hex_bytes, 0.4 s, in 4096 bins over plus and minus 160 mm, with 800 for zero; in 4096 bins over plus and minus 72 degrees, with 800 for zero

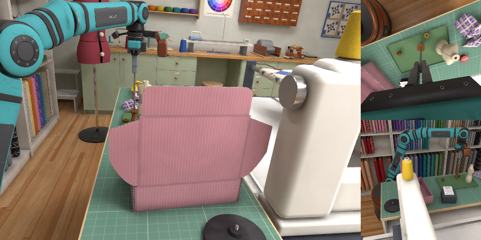R -174 226 1100, 0 100 0, -3 0 100, 7. Camera 487, 3 37 93, 100 -8 0

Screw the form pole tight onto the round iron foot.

8765CE4C6800800800FFF
